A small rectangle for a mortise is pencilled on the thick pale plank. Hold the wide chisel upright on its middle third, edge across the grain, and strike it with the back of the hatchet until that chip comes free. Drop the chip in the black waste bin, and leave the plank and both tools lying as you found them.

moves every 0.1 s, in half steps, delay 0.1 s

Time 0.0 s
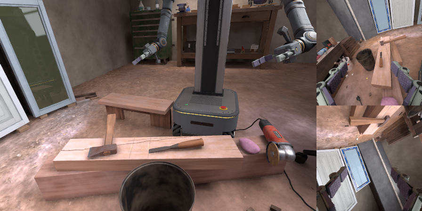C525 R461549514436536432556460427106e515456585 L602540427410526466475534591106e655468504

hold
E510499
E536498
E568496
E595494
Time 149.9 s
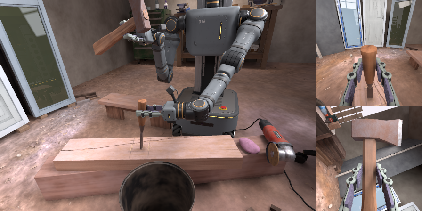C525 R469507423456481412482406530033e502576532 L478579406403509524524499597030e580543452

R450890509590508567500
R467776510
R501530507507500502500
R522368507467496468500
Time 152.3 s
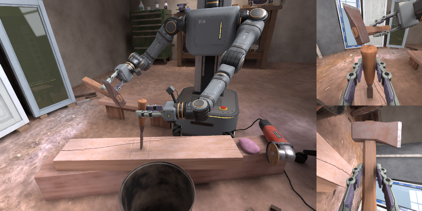C525 R439566424454542422464411473033e472560547 L478579406403509524524499597030e580543452

R477638507519518467500
R478640506521518469500
R481636506518520469500
R484626506518520466500
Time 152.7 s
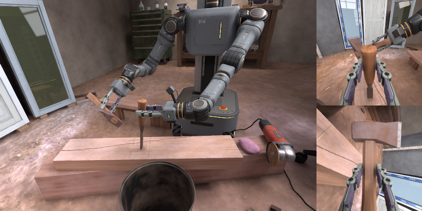C525 R433590425455560433446423467033e479567540 L478579406403509524524499597030e580543452

R487610506518520463500
R490584506518520460500
R491564505518520460500
R494544505517520459500
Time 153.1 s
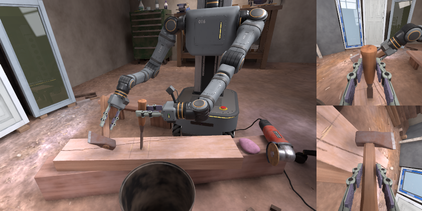C525 R431607425463575445427440467034e481568531 L478579406403509524524499597030e580543452

R501546507520516456500
R501528504519516457500 L503498503
R500518506519518457500
R500516506517518459500
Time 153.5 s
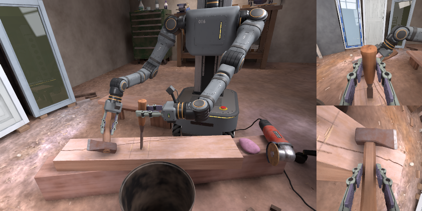C525 R430614426478587456412463471033e478565522 L478579406403509524524499597030e580543452

R500518506517518459500
R500518503516514460500
R500518503514512464500
R500516500510508475500
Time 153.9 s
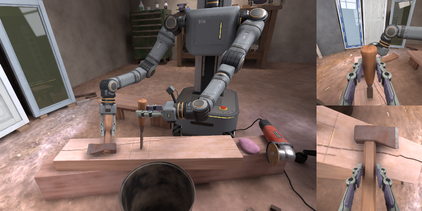C525 R429618426497594466403489478033e474560513 L478579406403509524524499597030e580543452

R500514500507504483500
R500508500
R500506500503500497515
hold
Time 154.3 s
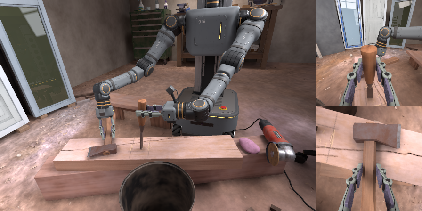C525 R429621426506595469402500480033e474557509 L478579406403509524524499597030e580543452

hold
hold
R501500502
hold
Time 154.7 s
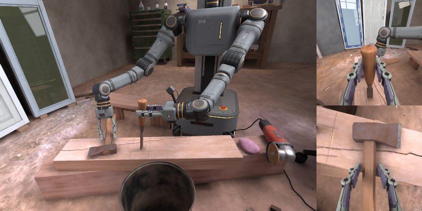C525 R429622426506595470402500480048e474557508 L478579406403509524524499597030e580543452

R502498499501500502500
R505498485
R508498469504498502500
R510498457507498502500
R510498454507498502500
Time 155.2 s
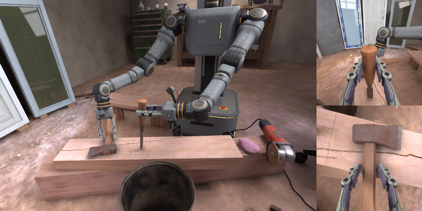C525 R430622423506596471402500479048e475555503 L478579406403509524524499597030e580543452

R511496467
hold
R503496495501500502500
hold
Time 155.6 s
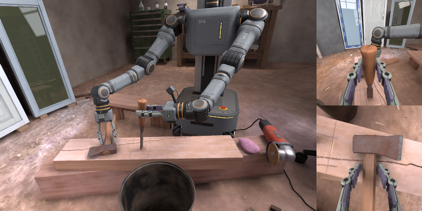C525 R431622418505596474402500479048e476552497 L478579406403509524524499597030e580543452

R500498500
hold
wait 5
R498498501
hold
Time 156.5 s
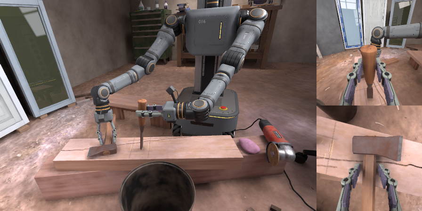C525 R431622418505597474402500479048e476551497 L478579406403509524524499597030e580543452

hold
R501498502
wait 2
R501500502500500500497
R500500503
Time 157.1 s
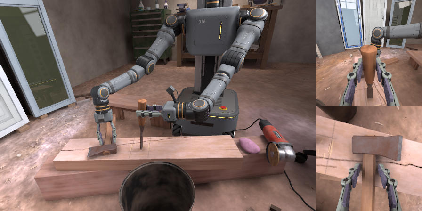C525 R431622418505597474402500479048e476551497 L478579406403509524524499597030e580543452

R500502503
R498502504
hold
R500500503
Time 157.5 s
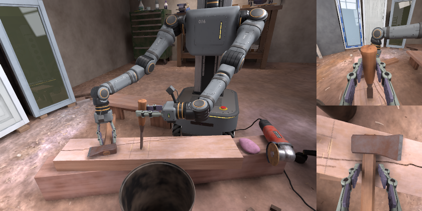C525 R430623419505597474402500479048e476551496 L478579406403509524524499597030e580543452

hold
R501498502500502500460
R501498502500502500460
R501498502500500500460
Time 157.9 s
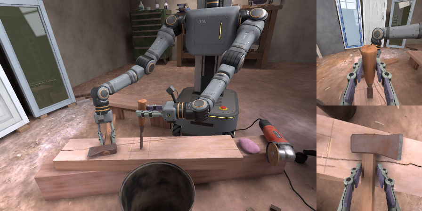C525 R431623419505597475402500479032e476551497 L478579406403509524524499597030e580543452

hold
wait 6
R500496500
R500490500
R500480500
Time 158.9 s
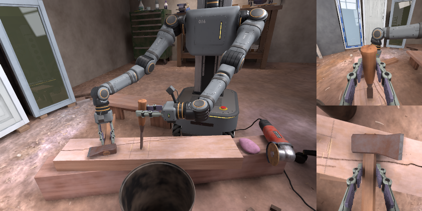C525 R431623419506597475402500479032e476551497 L478579406403509524524499597030e580543452

R500468500
R500452500
R500438500497500503500
R501424502495498507500
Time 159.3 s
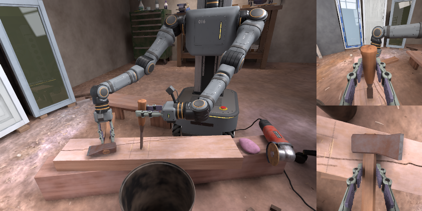C525 R431620419505597475402500479032e475552498 L478579406403509525525499597030e580543452

R507414499490494516500
R513408499485490526500
R516406500482486534500
R518406500480484538500
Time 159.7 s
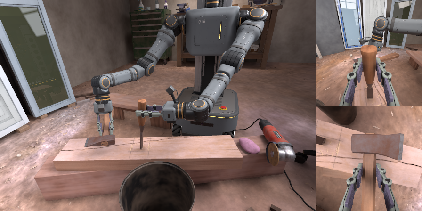C525 R431607419497595470403490476032e476558507 L478579406403509525525499597030e580543452

R521408500479482540500
R523408499477482541500
R520408499479482542500
R520406499479484542500
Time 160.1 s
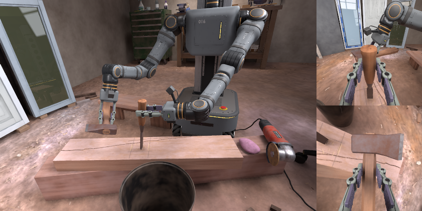C525 R434594419480589459411466470032e477563516 L478579406403509525525499597030e580543452

R520406499479484542500
R520406499477484541500
R520408499476484542500
R520408499477482544500
